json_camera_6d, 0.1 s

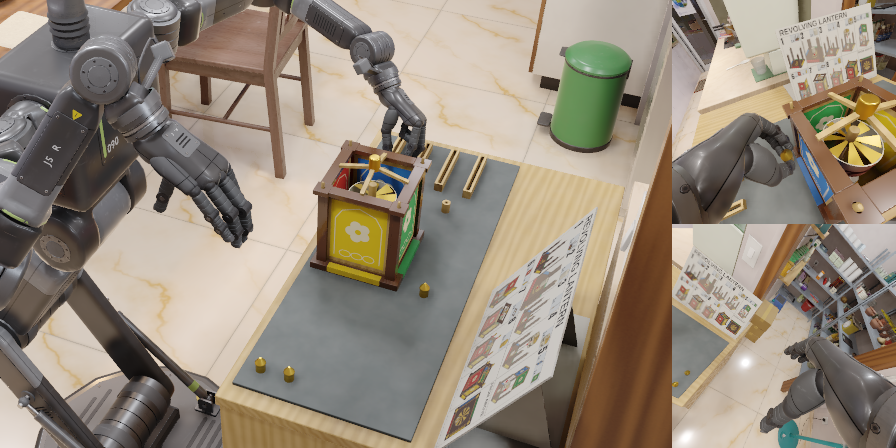R -168 -11 1179, -3 77 64, 94 25 -25, 96, tips 15 -12 123, 21 106 124, 4 106 125, -13 107 122, -28 104 102. L 123 -135 1898, -21 94 27, -91 -28 29, 11, tips 15 -33 124, 24 -60 126, 6 -59 125, -10 -42 58, -21 -41 53. Base. Camera 2119, 3 -77 -64
{"right": {"position": [-0.168, -0.011, 1.179], "rotation": [0.348, -0.592, 0.727, 0.937, 0.248, -0.246], "gripper": 0.096, "thumb": [0.015, -0.012, 0.123], "index": [0.021, 0.106, 0.124], "middle": [0.004, 0.106, 0.125], "ring": [-0.013, 0.107, 0.122], "little": [-0.028, 0.104, 0.102]}, "left": {"position": [0.123, -0.135, 1.898], "rotation": [-0.350, 0.187, -0.918, -0.914, -0.284, 0.291], "gripper": 0.011, "thumb": [0.015, -0.033, 0.124], "index": [0.024, -0.060, 0.126], "middle": [0.006, -0.059, 0.125], "ring": [-0.010, -0.042, 0.058], "little": [-0.021, -0.041, 0.053]}, "base": [0.000, 0.000, 0.000]}

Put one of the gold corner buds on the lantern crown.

{"right": {"position": [-0.168, -0.011, 1.179], "rotation": [0.348, -0.592, 0.727, 0.937, 0.248, -0.246], "gripper": 0.096, "thumb": [0.015, -0.012, 0.123], "index": [0.021, 0.106, 0.124], "middle": [0.004, 0.106, 0.125], "ring": [-0.013, 0.107, 0.122], "little": [-0.028, 0.104, 0.102]}, "left": {"position": [0.129, -0.170, 1.862], "rotation": [-0.352, 0.186, -0.917, -0.913, -0.283, 0.292], "gripper": 0.000, "thumb": [0.016, -0.041, 0.122], "index": [0.023, -0.055, 0.125], "middle": [0.006, -0.057, 0.124], "ring": [-0.010, -0.041, 0.058], "little": [-0.020, -0.040, 0.053]}, "base": [0.000, 0.000, 0.000]}
